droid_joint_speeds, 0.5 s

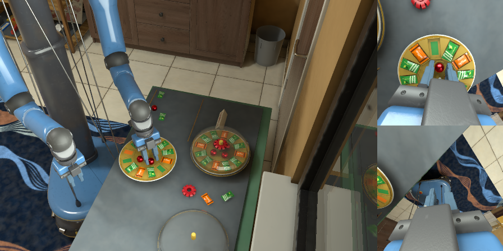R joints -5 5 104 0 -109 3, 461 -180 121, -1 0 -100, 5 -100 0, 23. L joints -16 7 93 -2 -85 7, 520 97 78, 25 -4 -97, -16 -99 0, 30. Torso joints 745. Base. Camera 1272 -319 1211, -52 42 -74, 62 78 0

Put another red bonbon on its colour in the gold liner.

[0.00, 0.00, -0.01, 0.00, 0.00, 0.00, 0.75, 0.03, -0.54, 0.70, -0.14, -0.23, 0.65, 0.64, 0.000, 0.000, 0.000, 0.000]
